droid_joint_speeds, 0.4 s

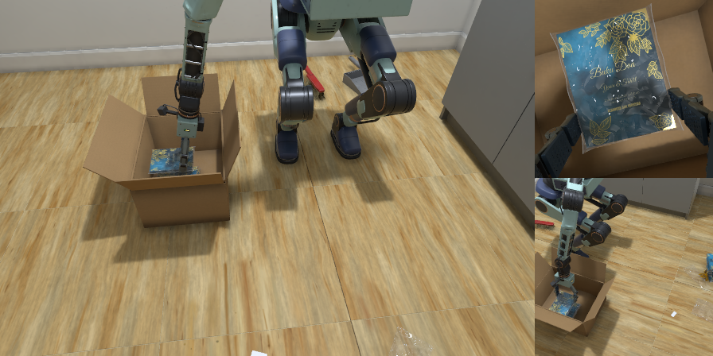R joints 68 96 -18 78 -61 -13 -93, 88 -505 127, -1 -24 -97, -100 0 1, 110. Torso joints 23. Camera 1048 -328 951, -71 8 -70, 11 99 0

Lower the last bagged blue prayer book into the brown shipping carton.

[0.27, 0.41, 0.27, -0.62, -0.42, 0.30, 0.18, 0.28, 0.000]
